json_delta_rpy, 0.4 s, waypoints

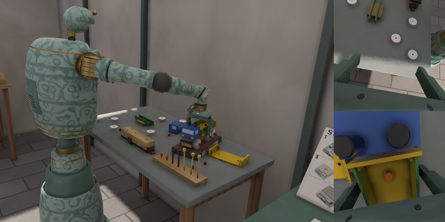R 544 -455 94, 0 1 -100, -35 94 1, 108. L 399 322 225, 0 -64 -77, -100 0 0, 110. Base. Camera -495 -1438 658, 61 73 -31, 78 -63 4

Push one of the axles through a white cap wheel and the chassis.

{"right": {"position": {"x": -0.6, "y": 1.3, "z": 120.2}, "rotation": {"roll": -0.1, "pitch": -0.3, "yaw": -0.4}}, "base": {"forward": 0.2, "left": 0.0, "turn_left": 0.0}}
